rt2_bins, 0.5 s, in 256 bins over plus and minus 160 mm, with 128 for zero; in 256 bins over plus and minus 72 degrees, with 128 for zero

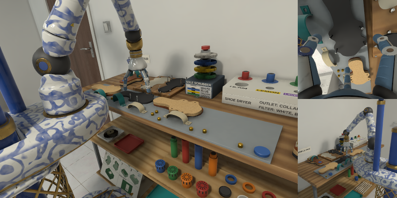R 421 -29 81, 1 0 -100, 69 -73 1, 136, tips 0 -76 147, 66 38 146, -66 38 146. Base. Camera -159 -640 370, 66 64 -40, 66 -74 -10

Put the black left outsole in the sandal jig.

0 122 128 121 128 128 124 10 128 128 128 128 128 128 128 128 128 128 128 128
